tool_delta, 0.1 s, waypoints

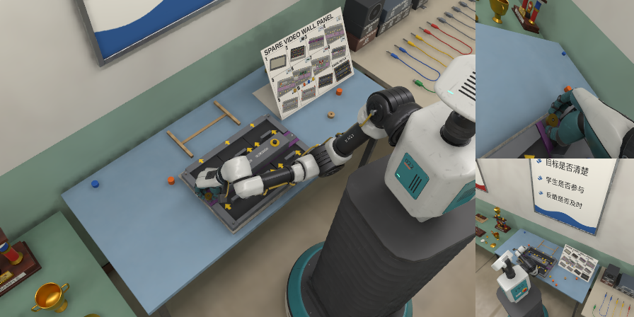R -111 1312 749, 0 100 0, -96 0 29, 21, tips 15 28 125, 24 64 126, 6 63 126, -10 40 66, -21 39 60. Base. Camera 1367, -1 82 57, 100 1 0

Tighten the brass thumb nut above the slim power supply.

R501500501500500502484t501513496i499495498m500495497r500500499l500500499 B500500500
